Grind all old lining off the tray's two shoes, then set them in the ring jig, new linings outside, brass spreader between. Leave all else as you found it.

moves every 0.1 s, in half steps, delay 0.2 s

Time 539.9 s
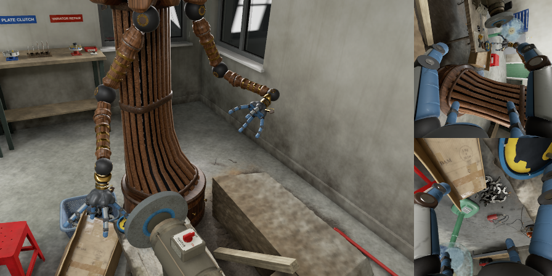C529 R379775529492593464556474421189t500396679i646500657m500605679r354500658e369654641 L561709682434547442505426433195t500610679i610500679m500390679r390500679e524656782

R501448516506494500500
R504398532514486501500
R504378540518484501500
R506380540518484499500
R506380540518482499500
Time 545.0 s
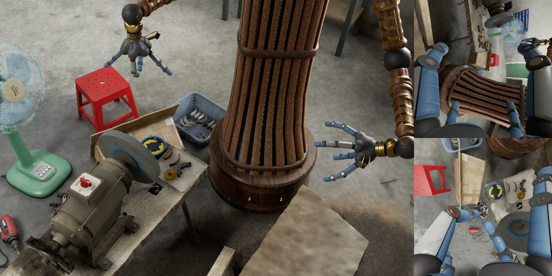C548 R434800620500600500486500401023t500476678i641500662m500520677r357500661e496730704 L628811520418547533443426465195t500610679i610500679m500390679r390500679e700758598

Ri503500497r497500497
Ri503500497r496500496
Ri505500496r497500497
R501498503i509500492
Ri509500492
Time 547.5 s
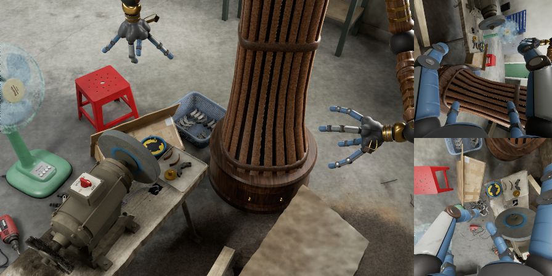C548 R434780620500600500486500401029t500475679i646500657m500524678r360500663e496710704 L628791520418547533443426465195t500610679i610500679m500390679r390500679e699738598

L516412470470486493500
L518394464466484489500e516500542
L516396465465484491500e516498533
L516396463465484491500e509500528
L516396463465482491500e505500522
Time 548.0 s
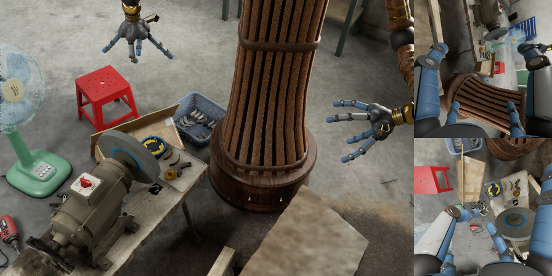C548 R434779620500600500486500401029t500475679i646500657m500524678r360500663e496710704 L631771512420558510441423477195t500610679i610500679m500390679r390500679e702739607

L516396463466482493500e506500516
L516398463466484493500e506498511
L514400464464484493500e506498505
L516398463464482493500e508496501
L516398463465482491500
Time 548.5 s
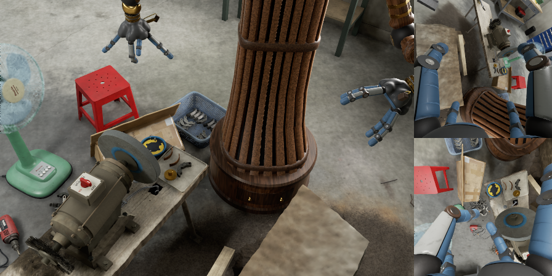C548 R434779620500600500486500401029t500475679i646500657m500524678r360500663e496710704 L635743500426564478436423493195t500610679i610500679m500390679r390500679e705738610

L516398463465484491500
L514400463464484493500
L514402463464482493500e508492488
L514400463464482493500e514490484
L513406466467484492500e510490483
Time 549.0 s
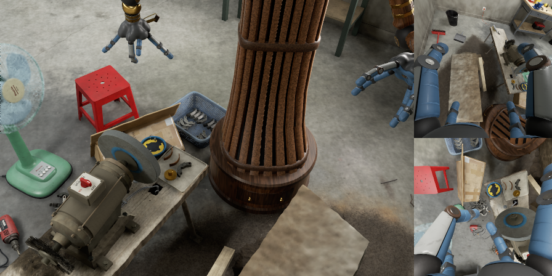C548 R434779620500600500486500401029t500475679i646500657m500524678r360500663e496710704 L640716489438557447429429506195t500610679i610500679m500390679r390500679e708736607

L507442479478490495500e503496488
L503480493
hold
L502500501497500501500
hold
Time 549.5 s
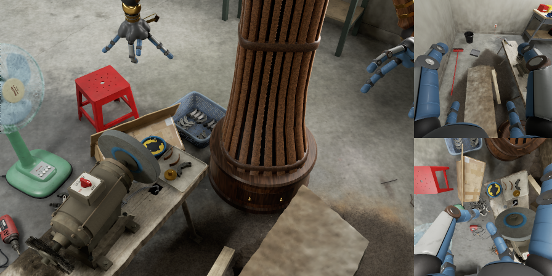C548 R434780620500600500486500401029t500475679i646500657m500524678r360500663e496710704 L642702483444550434426434512195t500610679i610500679m500390679r390500679e710734604

hold
B501499500
B507494496
B518485488
B529475480
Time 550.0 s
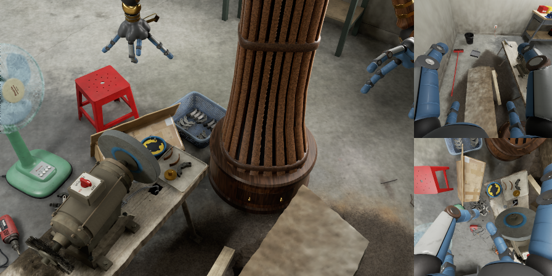C548 R434779620500600499486499401029t500475679i646500657m500524678r360500663e496710703 L641702483444549434426434513195t500610679i610500679m500390679r390500679e708734603

B537467475
B541464472
B540465473
B535470475
B524478482
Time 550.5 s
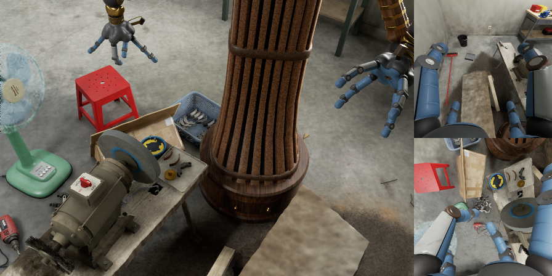C548 R413780616501600499477500403029t500475679i646500657m500524678r360500663e484710693 L607701461439550439427434520195t500610679i610500679m500390679r390500679e688734574

B511491493
L514502502
hold
hold
hold
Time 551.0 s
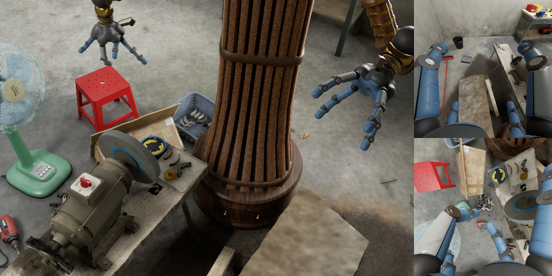C548 R410779615500600499474499403029t500475679i646500657m500524678r360500663e482710690 L599702454436549441428434522195t500610679i610500679m500390679r390500679e680734565

hold
hold
hold
hold
hold
